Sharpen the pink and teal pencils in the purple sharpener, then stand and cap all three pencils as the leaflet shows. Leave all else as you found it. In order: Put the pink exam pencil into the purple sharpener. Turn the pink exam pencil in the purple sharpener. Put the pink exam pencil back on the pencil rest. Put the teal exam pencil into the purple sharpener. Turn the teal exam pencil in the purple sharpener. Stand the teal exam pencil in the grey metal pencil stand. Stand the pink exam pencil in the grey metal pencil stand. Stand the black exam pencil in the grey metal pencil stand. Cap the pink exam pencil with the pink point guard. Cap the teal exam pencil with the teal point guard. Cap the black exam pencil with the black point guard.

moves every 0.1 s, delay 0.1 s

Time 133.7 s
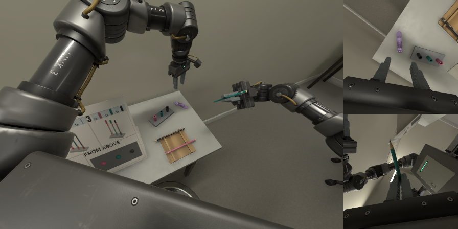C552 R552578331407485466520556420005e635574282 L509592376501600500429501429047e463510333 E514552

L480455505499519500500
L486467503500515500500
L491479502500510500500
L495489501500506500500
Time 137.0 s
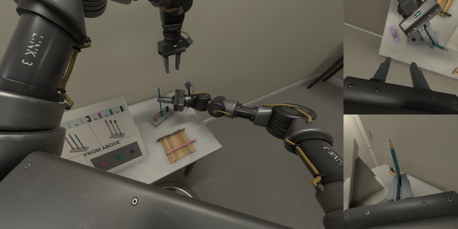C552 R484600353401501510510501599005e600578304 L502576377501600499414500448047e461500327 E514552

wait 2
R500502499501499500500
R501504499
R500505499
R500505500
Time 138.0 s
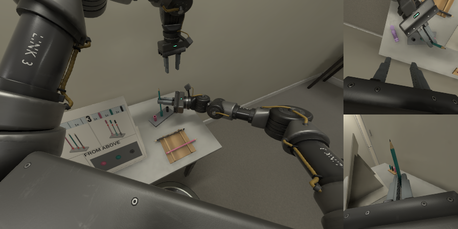C552 R484603353400501509509500600005e599580303 L502576377501600499414500448047e461500327 E514552

R500506500
R500506499
R500506499
R500506500
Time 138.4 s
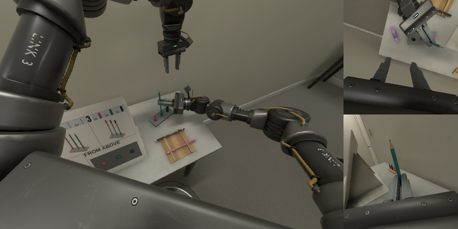C552 R484606353400501509509500600005e598582303 L502576377501600499414500448047e461500327 E514552

R500506500
R500506500
R500506500
R500505500
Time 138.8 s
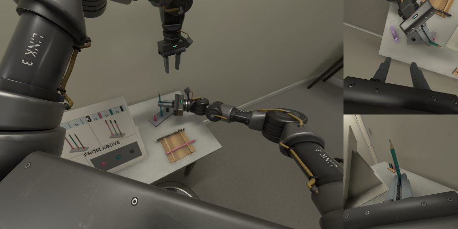C552 R484608352400501509509500600005e598583303 L502576377501600499414500448047e461500327 E514552

R500505500
R500505500
R500505500
hold
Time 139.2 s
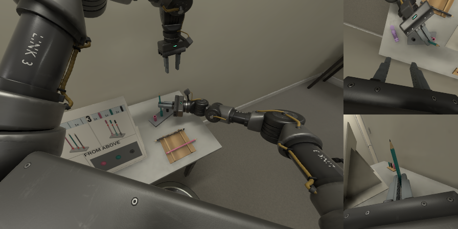C552 R484611353400501509509500600005e597584302 L502576377501600499414500448047e461500327 E514552

hold
R500502500500500499520
hold
hold
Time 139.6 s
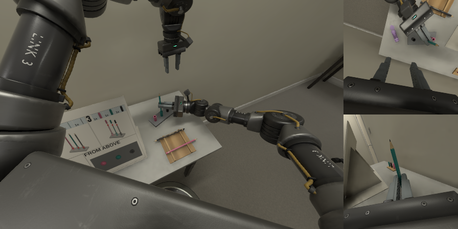C552 R484611353400501509509499600005e597585303 L502576377501600499414501448047e461500328 E514552

hold
hold
hold
R504499499
R509498499
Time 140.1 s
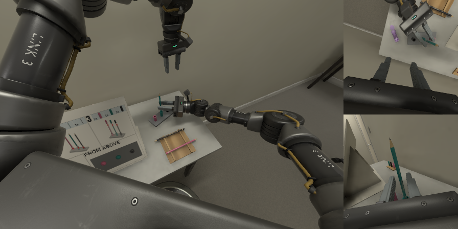C552 R484612353400502509509499600025e597585303 L502576377501600499414500448047e461500328 E514552

R517496498
R523495496500500499500
R528492490501498495500
R530490481502495490500
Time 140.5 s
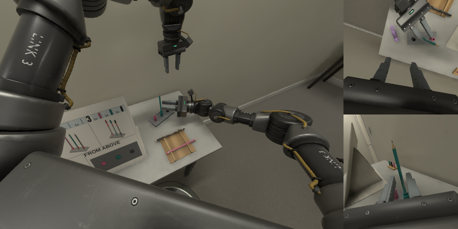C552 R490610352400502509509500600025e602583301 L502576377501600499414501448047e461500327 E514552

R529491467503490482500
R528495453504486475500
R525501441505483470500
R522508434506481467500e503421502
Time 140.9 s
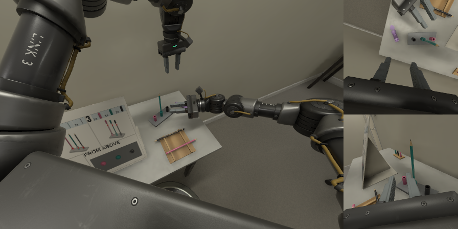C552 R502607340403524499498495600025e614565300 L502576377501600499414500448047e461500327 E514552

R520515433505479467500e488425505
R519520438504479469500
R517524451503482474500
R514526464502485479500
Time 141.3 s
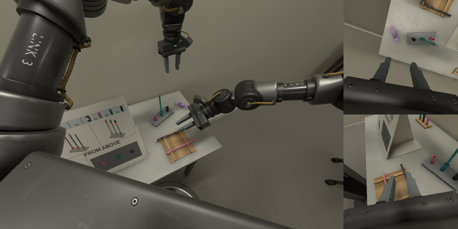C552 R510612315424562479470494595025e613537301 L502576377501600499414500448047e461500328 E514552

R509521478501490486500
R505514489501494492500
R502507496
R501503499
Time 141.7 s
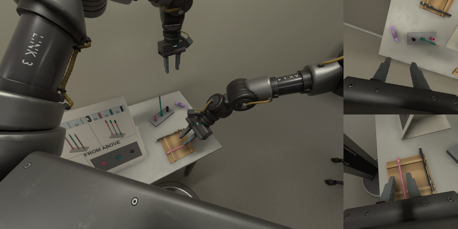C552 R515620305442576471455500589025e604530304 L502576377501600499414500448047e461500327 E514552

hold
hold
hold
R499504500
R499510499
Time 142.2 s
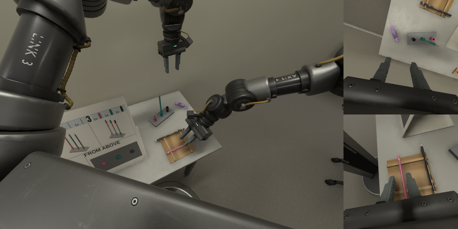C552 R515621305443577471455500589025e604530304 L502576377501600499414500448047e461500327 E514552

R499518499
R499523499
R500523500
R500520500
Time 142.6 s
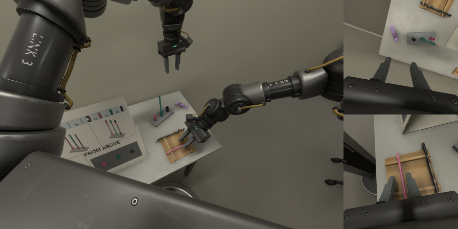C552 R514627304443577471455500589025e603535306 L502576377501600499414501448047e461500327 E514552

R500513500e502517501
R500508500e504514500
hold
hold
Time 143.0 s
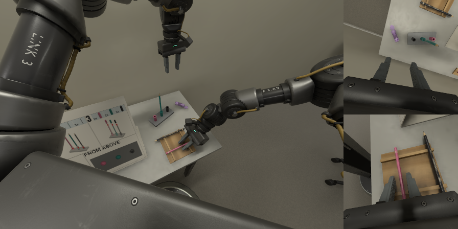C552 R514633304443577471455500589025e603542306 L502576377501600499414501448047e461500327 E514552

hold
R500500499499500500474
hold
R500500500
hold
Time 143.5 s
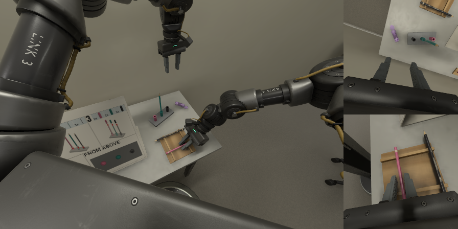C552 R514633304443577470455501589010e603542306 L502576377501600499414501448047e461500327 E514552

hold
hold
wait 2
R500496500
R500491500500501500500
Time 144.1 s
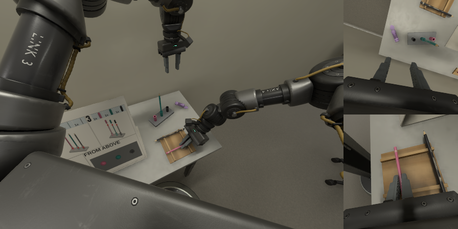C552 R514633304443577470455501589006e603542306 L502576377501600499414500448047e461500327 E514552

R500483500499503499500
R501477501497507498500
R502471503492515497500
R504469504487523495500
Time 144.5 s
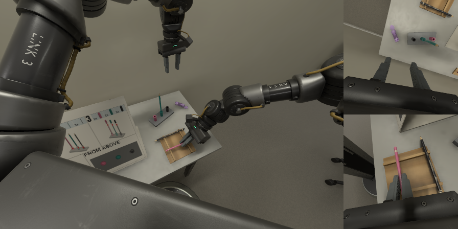C552 R515626305442577472461504592006e605538305 L502576377501600499414500448047e461500327 E514552

R505469506483530493500
R505471508481534493500e515486489
R504474510480536494500e514487489
R502476512479537494500
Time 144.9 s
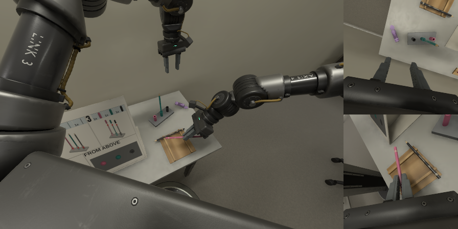C552 R516614307439577480503528596006e611532301 L502576377501600499414500448047e461500327 E514552

R500479513479537495500
R498480513478537496500
R495482514478537498500
R493484515478537499500
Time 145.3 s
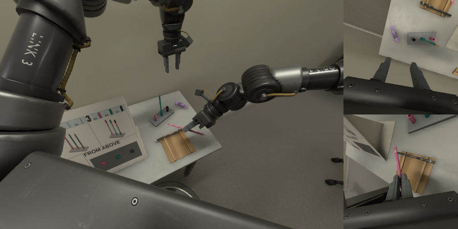C552 R516606313436576489550552570006e615529298 L502576377501600499414500448047e461500327 E514552

R491486515478537499500e499495500
R490486516478536500500
R486487516477536501500
R485489517477537503500
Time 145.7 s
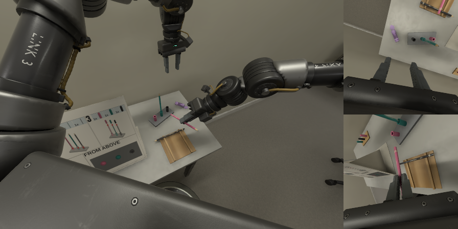C552 R513600319434575499573565520006e615528298 L502576377501600499414500448047e461500327 E514552

R483490518477537504500
R482491518477536505500
R479493518476535506500e485503509
R477494519476535507500
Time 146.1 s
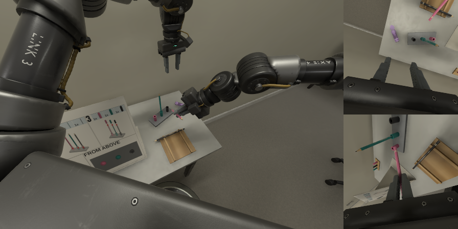C552 R505596326432573509565566462006e612530300 L502576377501600499414500448047e461500327 E514552

R475496519476535507500
R473497520476535508500
R472500519476535510500
R471502519476535511500
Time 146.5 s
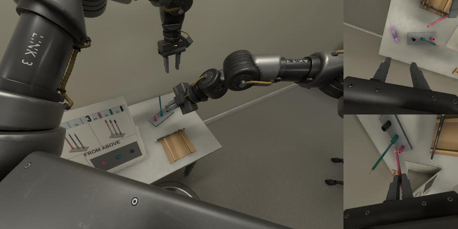C552 R495595334431570518530550419006e604533305 L502576377501600499414500448047e461500327 E514552

R470506519476534512500e474518512
R470508519477533512500
R473513517479530512500
R477516514481527512500
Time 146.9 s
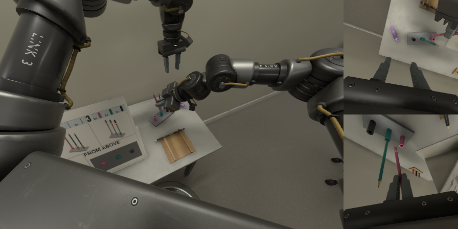C552 R484597341431567528482521404006e593540309 L502576377501600499414500448047e461500327 E514552

R486515509486520509500
R492510504491512506500
R497505501496506503500
R499502500
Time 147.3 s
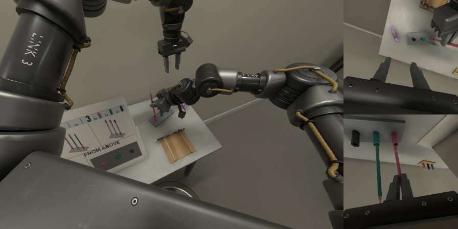C552 R478602344431565533458501409006e587549312 L502576377501600499414500448047e461500327 E514552

hold
hold
R500501500
R500502499
R500504499
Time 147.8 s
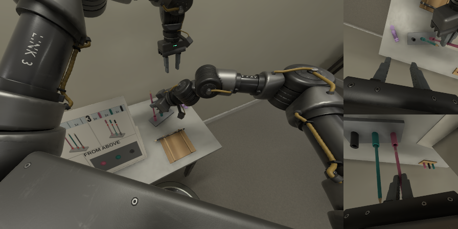C552 R478603344431565533457500410006e587550312 L502576377501600499414500448047e461500327 E514552

R501505499
R501506500
R500506500
R500506500
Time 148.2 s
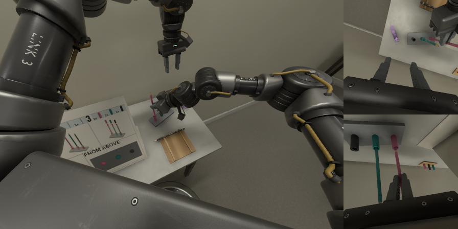C552 R478605344431564533457500410006e587552312 L502576377501600499414500448047e461500327 E514552

R500506500
R500506500
R500506500e499500500
R500506500e499500500
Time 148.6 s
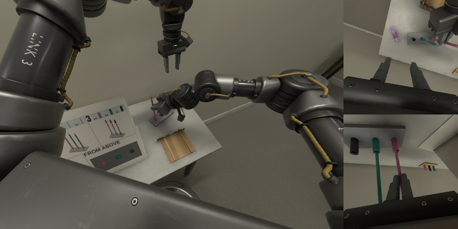C552 R478607344431565533457500410006e587554312 L502576377501600499414500448047e461500327 E514552

R500506500
R500506500
R500506500
R500506500
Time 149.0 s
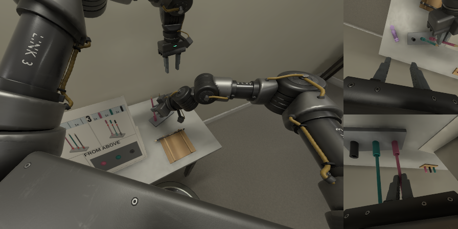C552 R478610344431565533457500410006e587555312 L502576377501600499414500448047e461500327 E514552

R500506500
R500505500
R500505500
R500505500
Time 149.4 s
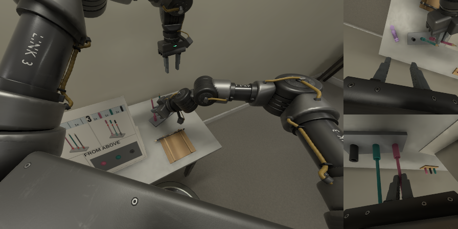C552 R478612344431564533457500410006e587556311 L502576377501600499414500448047e461500327 E514552

R501504500
R501503499
hold
hold
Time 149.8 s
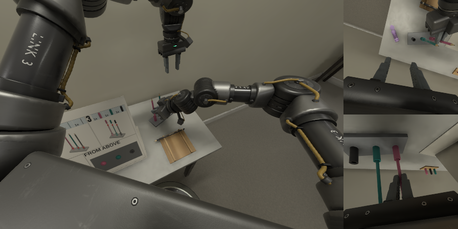C552 R478614344431564533457500410006e587558311 L502576377501600499414501448047e461500327 E514552

hold
R500501500499500500519
hold
hold
hold
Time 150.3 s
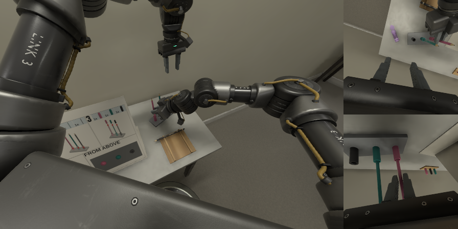C552 R478614344431564533457500410019e587558311 L502576377501600499414500448047e461500327 E514552

hold
hold
R500500500
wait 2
R504499498
R508498495
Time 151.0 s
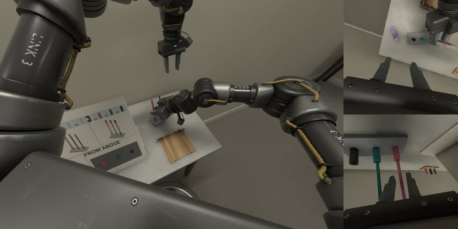C552 R478614344431564533457500410025e587558311 L502576377501600499414500448047e461500327 E514552

R515497492501498499500
R520496490503496497500
R521495489508490492500
R518495489514484487500
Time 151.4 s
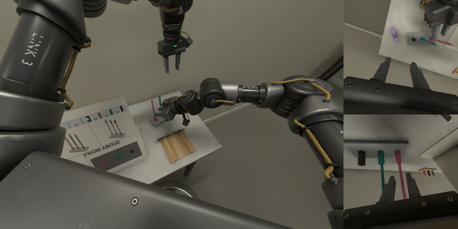C552 R485613341432565532460504408025e592557310 L502576377501600499414500448047e461500327 E514552

R513495490519477483500e500467500
R510497490521473481500
R508499491521470480500
R507500491521470480500
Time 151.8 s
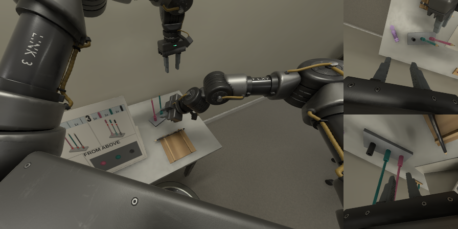C552 R490611337437572529495534406025e594545310 L502576377501600499414501448047e461499327 E514552

R506500492520469480500
R506501492519468480500e483470500
R505501492518467481500e482471499
R505502492518466482500e482473498
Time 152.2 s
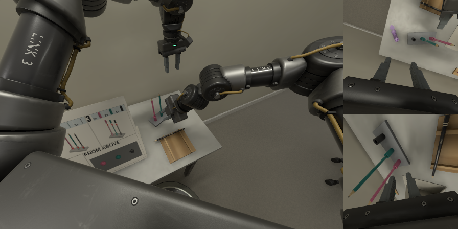C552 R492611334446581525544552427025e588535310 L502576377501600499414500448047e461500327 E514552

R504503492517465482500
R504502492516464482500
R504502492515464483500
R504503492514464483500
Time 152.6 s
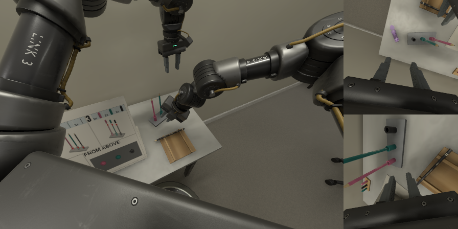C552 R494612331456587521582549471025e581525309 L502576377501600499414500448047e461500327 E514552

R503503492512463484500
R503503493511462484500e477480495
R503503493510462485500e477482495
R504503493510461486500e477483494
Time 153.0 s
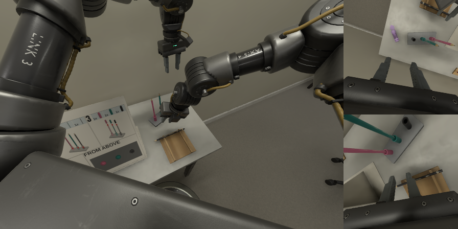C552 R496614328466593516592530524025e573518308 L502576377501600499414500448047e461500327 E514552

R504504492508460487500e477485494
R504504492507460487500
R503504493506460487500
R503504493506460488500e482496497
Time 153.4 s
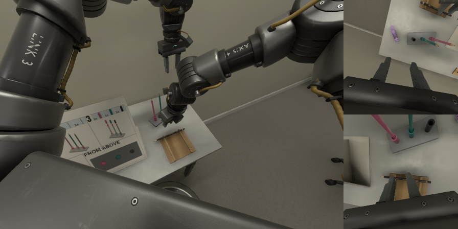C552 R497615325476597510569509572025e564511305 L502576377501600499414500448047e461500327 E514552

R503505493504460489500e487505501
R504506492503459489500e488507502
R504507493502459489500e485506501
R504507493501459490500e485508502
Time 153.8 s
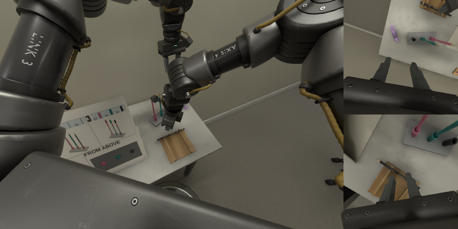C552 R499617322487599506520497598025e558512305 L502576377501600499414500448047e461500327 E514552

R503509494499460491500e488513504
R503510495498463492500e489514504
R503510496499472494500e491514504
R502507497499481496500e493509502
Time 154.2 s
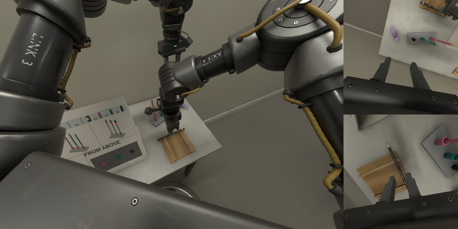C552 R500621320497600501468499595025e553516306 L502576377501600499414500448047e461500327 E514552

R501504499499490498500e495505501
R500501500500496499500e497501500
hold
hold
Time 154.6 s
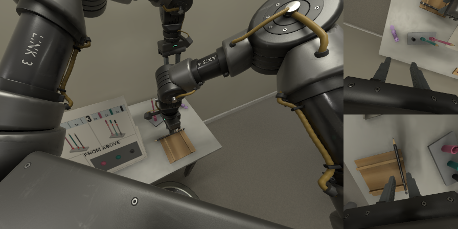C552 R500623320500600500456500590025e551518306 L502576377501600499414501448047e461500327 E514552

hold
R500504500
R500510500
R501518500500501500500e501518506
R501523500e504526509
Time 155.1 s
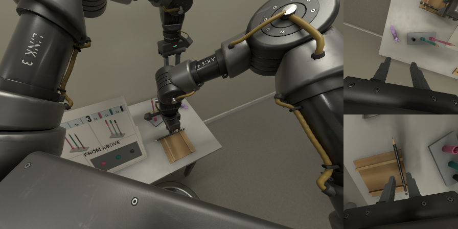C552 R500625320500600500456500590025e550521307 L502576377501600499414501448047e461500328 E514552

R501523500e503526508
R500519500e503525507
R500514500500500500500e503519505
R500508500e502512503
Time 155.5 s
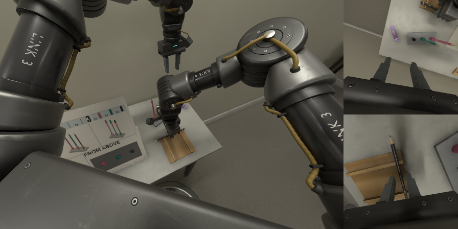C552 R500633320500600500457500590025e551529310 L502576377501600499414500448047e461500327 E514552

Re503507502
hold
R500500500
hold
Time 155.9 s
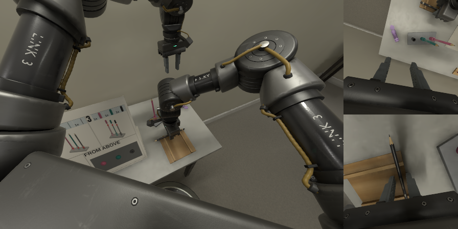C552 R500635320500600500457500590025e552533311 L502576377501600499414501448047e461500327 E514552

R500500500500500500474
hold
hold
hold
hold
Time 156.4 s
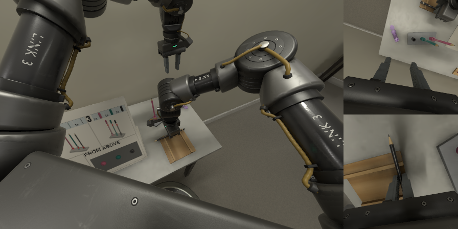C552 R500635320500600500457500590007e552533311 L502576377501600499414500448047e461500327 E514552

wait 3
R500496500
R500492500
R500485500500500501500
R501478500500501503500
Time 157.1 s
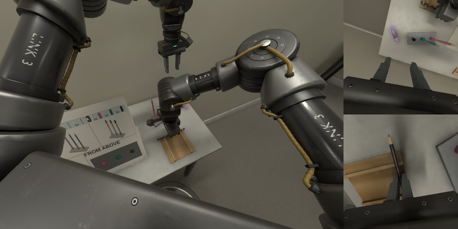C552 R501634320500600500457500590006e553532311 L502576377501600499414500448047e461500327 E514552

R505470503500503508500
R511464507501505514500
R517460513501508523500
R520457519500510530500
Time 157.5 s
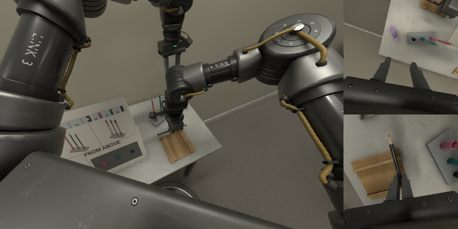C552 R503623321490599501461495592006e564526310 L503576377501600499414501448047e461500328 E514552

R519458526498511535500
R515461531498511538500
R507467535497511539500
R499472539495510539500
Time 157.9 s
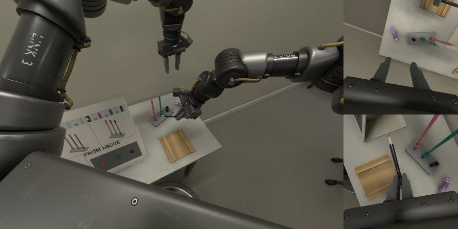C552 R509606331448585504479483596006e601531305 L502576377501600499414501448047e461500328 E514552

R489479542494509540500e531560489
R481485544494508540500e511568494
R474494543493506539500
R470502541493505537500
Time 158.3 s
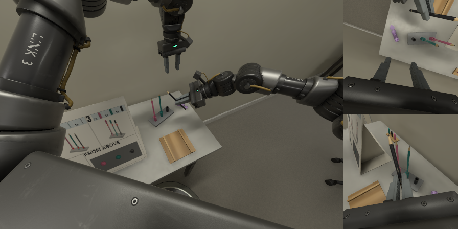C552 R506597346413548507501486599006e616554301 L502576377501600499414501448047e461500328 E514552

R472511534493503532500
R476516524495502525500
R484516514497502516500
R491512506498501509500
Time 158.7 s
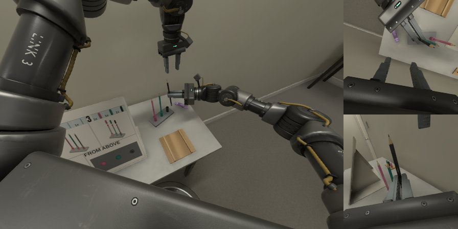C552 R496599360401508508508497600006e604580301 L502577377501600499414500448047e461500327 E514552

R497506502
hold
hold
R499500499
